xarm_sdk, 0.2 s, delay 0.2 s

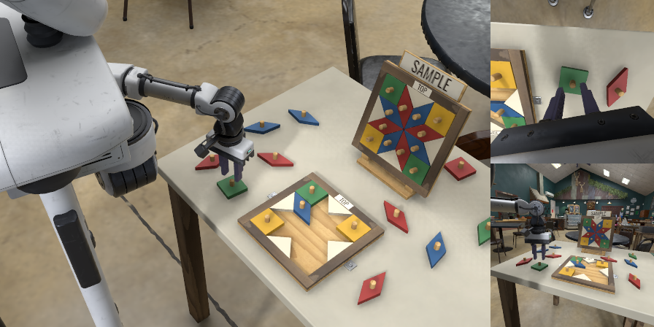R 512 130 857, 1 0 -100, -49 87 -1, 30. Base. Camera 133 -809 1921, 28 64 -71, 91 -42 -2
arm.set_servo_cartesian([511.6, 129.7, 857.5, -179.6, 0.1, -150.5])
arm.set_gripper_position(234)
base.move(0.0, 0.0, 0.0)

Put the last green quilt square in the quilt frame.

arm.set_servo_cartesian([511.4, 129.3, 847.9, -179.6, 0.1, -150.4])
base.move(0.1, -0.1, 0.0)
